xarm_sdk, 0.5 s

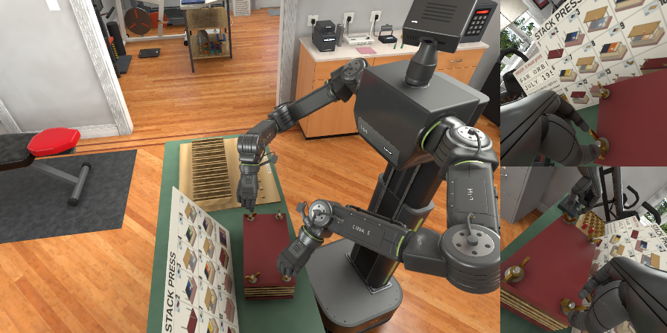R 527 -35 156, 0 0 -100, 44 90 0, 10, tips 13 23 104, 12 55 105, 6 36 63, -8 34 56, -18 33 50. L 514 204 155, 1 -3 -100, -96 -29 0, 11, tips 12 -23 105, 13 -56 106, 6 -36 62, -9 -34 55, -18 -33 50. Base. Camera 744 572 922, -24 -70 -68, -94 35 -2
right.set_servo_cartesian([526.9, -35.2, 155.9, -179.8, 0.1, 153.9])
right.set_gripper_position(107)
right.move_thumb(12.6, 23.0, 104.3)
right.move_index(12.5, 55.2, 105.4)
right.move_middle(5.5, 36.4, 62.6)
right.move_ring(-8.4, 33.8, 55.7)
right.move_little(-18.1, 32.7, 50.2)
left.set_servo_cartesian([513.5, 203.5, 155.3, 179.9, -1.7, -73.4])
left.set_gripper_position(116)
left.move_thumb(12.4, -22.7, 104.7)
left.move_index(12.8, -56.1, 105.6)
left.move_middle(5.6, -36.4, 62.2)
left.move_ring(-8.8, -34.2, 55.0)
left.move_little(-18.3, -32.7, 49.8)
base.move(0.0, 0.0, 0.0)

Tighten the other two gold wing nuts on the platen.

right.set_servo_cartesian([526.9, -35.3, 156.0, -179.8, 0.1, 153.9])
right.set_gripper_position(110)
right.move_thumb(12.4, 22.8, 104.5)
right.move_index(12.3, 55.3, 105.4)
right.move_middle(5.5, 36.4, 62.9)
right.move_ring(-8.5, 33.1, 55.2)
right.move_little(-17.6, 32.7, 49.4)
left.set_servo_cartesian([511.6, 201.5, 155.3, 180.0, -9.1, -29.1])
left.set_gripper_position(114)
left.move_thumb(12.3, -22.6, 104.8)
left.move_index(12.6, -55.6, 105.0)
left.move_middle(5.5, -36.5, 62.4)
left.move_ring(-8.9, -34.3, 55.0)
left.move_little(-18.0, -32.7, 49.5)
